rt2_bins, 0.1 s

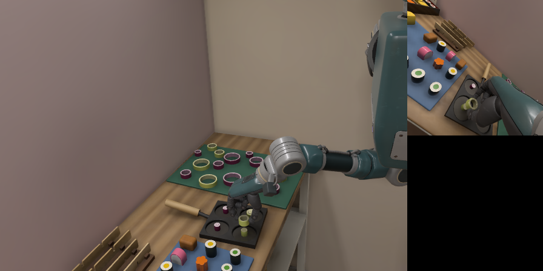R 373 -58 65, 1 -1 -100, 100 0 1, 13, tips 15 28 124, 15 67 125, 6 44 72, -10 41 64, -21 39 58. Base. Camera 149 622 660, 38 -82 -43, -92 -38 -9

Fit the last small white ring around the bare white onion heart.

0 128 128 125 128 128 128 230 128 128 128 128 128 128 128 128 128 128 128 128 128 128 128 128 128 128
